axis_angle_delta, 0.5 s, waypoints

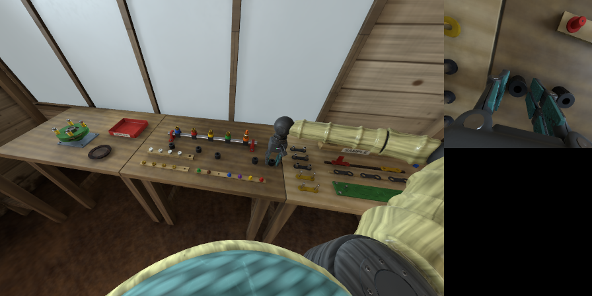R 556 -508 31, 1 1 -100, 54 84 1, 44. Head -22 43. Camera 127 -32 669, 67 -28 -69, -38 -93 0

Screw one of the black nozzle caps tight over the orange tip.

position: 0.0 0.0 -0.3; rotation: 0.11 -0.06 -0.99 0.5; gripper: 2.2
